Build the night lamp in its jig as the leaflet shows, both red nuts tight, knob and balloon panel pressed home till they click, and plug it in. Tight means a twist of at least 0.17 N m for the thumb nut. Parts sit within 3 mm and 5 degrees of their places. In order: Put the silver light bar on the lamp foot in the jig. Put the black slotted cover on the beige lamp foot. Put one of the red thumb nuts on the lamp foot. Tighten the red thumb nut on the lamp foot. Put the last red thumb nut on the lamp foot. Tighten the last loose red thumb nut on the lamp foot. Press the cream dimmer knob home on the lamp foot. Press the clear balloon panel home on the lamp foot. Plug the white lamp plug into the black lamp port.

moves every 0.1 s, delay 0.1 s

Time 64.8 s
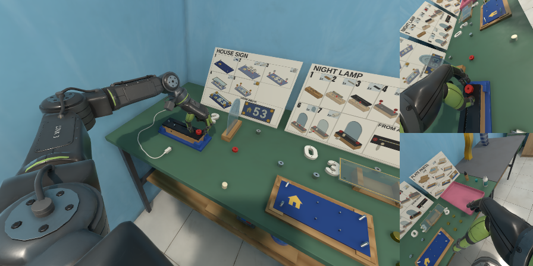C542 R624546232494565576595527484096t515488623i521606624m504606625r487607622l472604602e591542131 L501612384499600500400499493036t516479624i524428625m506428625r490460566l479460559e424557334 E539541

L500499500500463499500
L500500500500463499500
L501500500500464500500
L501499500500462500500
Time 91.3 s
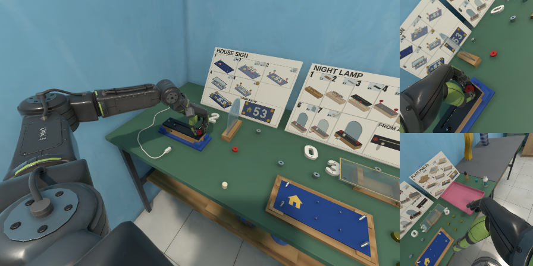C542 R624547232494565576595527484096t515488623i521606624m504606625r487607622l472604602e591542131 L501612384500600500418500442013t522468624i525438626m505442624r490459557l479459552e418556330 E539541

L501499499500516500500t492467484r500498499l500499499
L501499499500529500500
L502498499500522500500t490467484
L502498499501510500500
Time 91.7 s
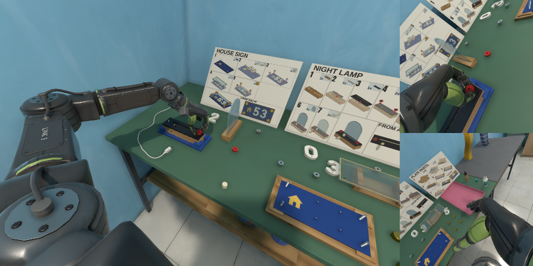C542 R624547232494565576595527484096t515488623i521606624m504606625r487607622l472604602e591542131 L501612384500600500411500455013t522468624i525438626m506442624r490458556l478458551e419557331 E539541

hold
hold
Lt493472489i497515495m500510496
Lt495489497i499506498m500504498
Lt500501500i500499500m500499500
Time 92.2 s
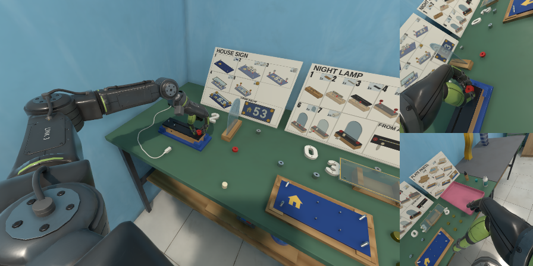C542 R624547232494565576595527484096t515488623i521606624m504606625r487607622l472604602e591542131 L501612384500600500405500468014t521469624i525439626m506441625r490457556l478458551e420557332 E539541

L501499500t500503500i500497500m500497500
Lt500504500i500495500m500495500
Lt496509500i500489500m500488500r500501502l500501501
Lt494509500i499492500r500502506l501502505
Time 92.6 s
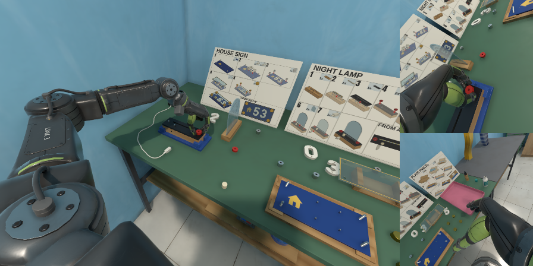C542 R624547232494565576595527484096t515488623i521606624m504606625r487607622l472604602e591542131 L501612384500600501405500468022t522473625i525435626m506437625r490457556l478458551e420557332 E539541

Lt494505500r500502504l500502504
Lt496501500r500502507l501502506
Lt498499500
Lt499499500r500501505l501500504
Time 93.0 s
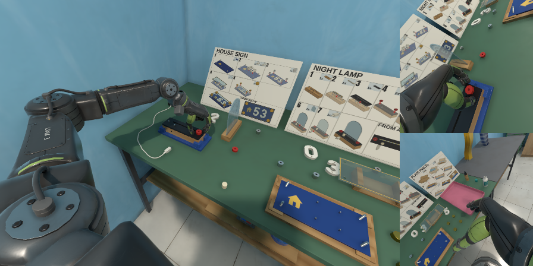C542 R624547232494565576595527484096t515488623i521606624m504606625r487607622l472604602e591542131 L501612384500600500405500469037t516479625i524428626m506428625r490460562l478461556e420557332 E539541

Lr500500502l500500502
hold
Ll500500501
hold
L500498500
L500489500
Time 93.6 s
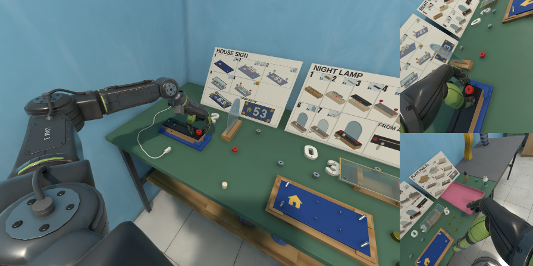C542 R624547232494565576595527484096t515488623i521606624m504606625r487607622l472604602e591542131 L501612384500600500405500469036t515479625i524428626m506428625r490460566l479461560e420557332 E539541

L500477500t500499500i500501500
L500464500500497500500m500501501
L501457499499493500500
L507458497499488500500m500501500
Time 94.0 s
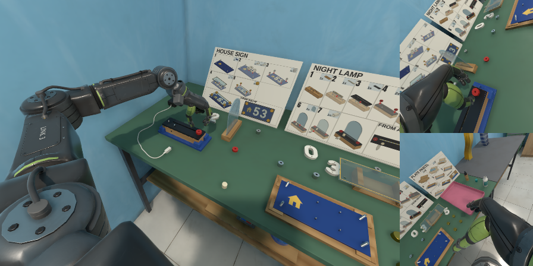C542 R624547232494565576595527484096t515488623i521606624m504606625r487607622l472604602e591542131 L501600384500600500406501465035t515478625i524429626m506428625r490460566l479461560e419556331 E539541

L516465495500485501500
L530479491500483501500
L542493487500483500500e524495515
L547499484500483500500e531495515
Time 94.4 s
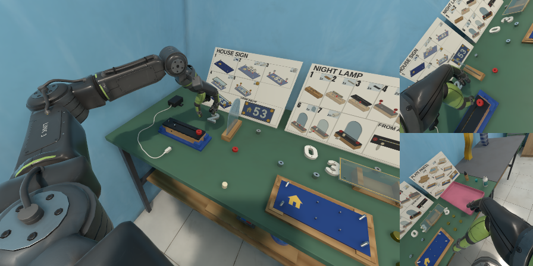C542 R624547232494565576595527484096t515488623i521606624m504606625r487607622l472604602e591542131 L511588381500600500417500444034t515478625i524429626m506429625r490460566l479461560e423553334 E539541

L548500484500483500500e537495517
L546503485499483500500
L541507486500482500500
L530519490500482500500
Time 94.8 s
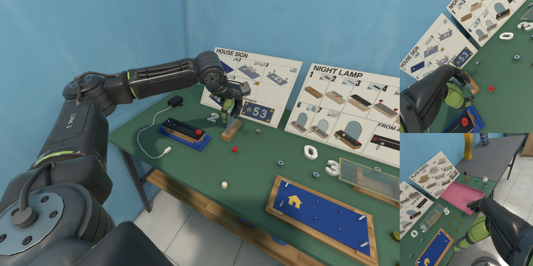C542 R624547232494565576595527484096t515488623i521606624m504606625r487607622l472604602e591542131 L531589375500600500434500425034t515478625i524429626m506429625r490460566l479461560e438551341 E539541

L518531494500483500500
L508539497500485500500
L502542498500487499500
L499538499500492500500e505514500
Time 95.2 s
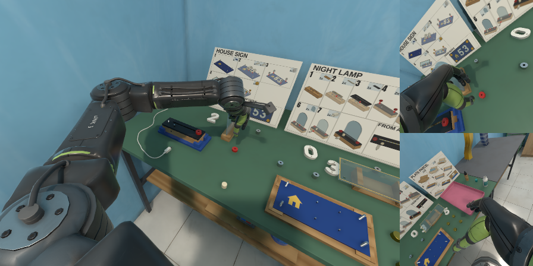C542 R624547232494565576595527484096t515488623i521606624m504606625r487607622l472604602e591542131 L538603373499600500454500411034t515478625i524429626m506429625r490460566l479461560e450555344 E539541

L499530500500496500500e504508500
L500517500e502505500
hold
hold
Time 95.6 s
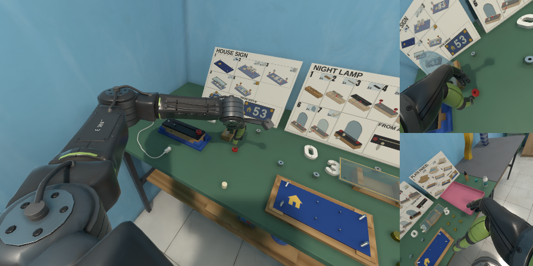C542 R624547232494565576595527484096t515488623i521606624m504606625r487607622l472604602e591542131 L538614373500600500460500408034t515478625i524429626m506429625r490460566l479461560e452560344 E539541

L499499500
hold
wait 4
L498508501500498500500
L498517501500495500500
